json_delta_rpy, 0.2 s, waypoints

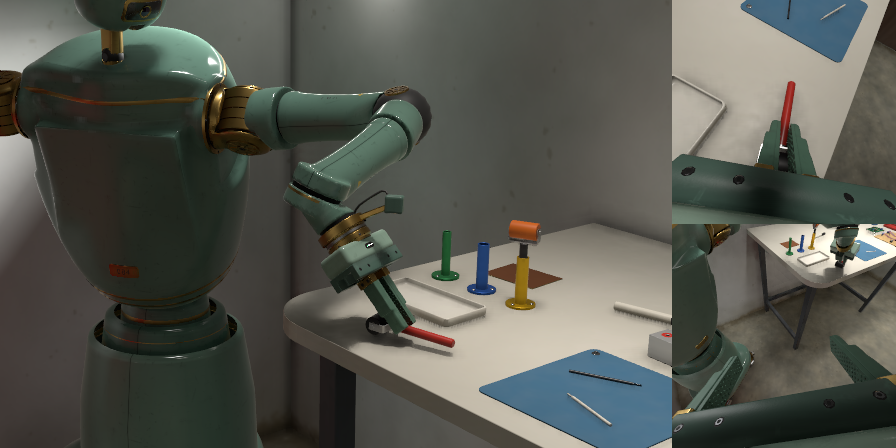R 509 -54 203, -28 76 -58, 84 49 23, 110. L 560 622 30, 18 63 -75, 96 -27 0, 11. Camera 1919 952 561, -92 -29 -27, -30 95 1

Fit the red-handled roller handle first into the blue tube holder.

{"right": {"position": {"x": -0.3, "y": -0.2, "z": 0.3}, "rotation": {"roll": 0.0, "pitch": -0.1, "yaw": 0.0}}, "left": {"position": {"x": -5.4, "y": 1.7, "z": 30.7}, "rotation": {"roll": -2.4, "pitch": -2.6, "yaw": 3.0}, "grip": 0.00}}
